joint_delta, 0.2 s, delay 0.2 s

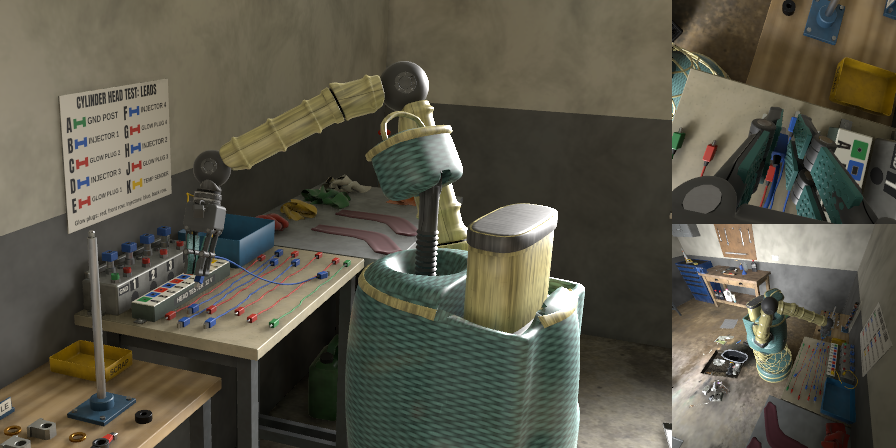R joints 162 7 35 108 5 -55 108, 581 98 940, -8 34 -94, 98 20 -1, 15. Torso joints 318. Base. Camera -655 1433 1561, 52 -81 -27, -84 -55 2

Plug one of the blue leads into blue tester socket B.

R431367498328318370609485 B500500500
